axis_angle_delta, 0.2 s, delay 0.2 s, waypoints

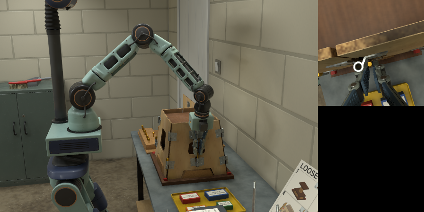R 526 -54 153, -2 22 -98, 100 0 -1, 11. Base. Camera 115 -1492 742, 16 96 -25, 99 -17 -2

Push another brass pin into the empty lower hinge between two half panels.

position: 0.0 -0.1 -1.5; rotation: -0.74 -0.57 -0.36 0.7; gripper: 0.0
base: 0.0 0.0 0.0
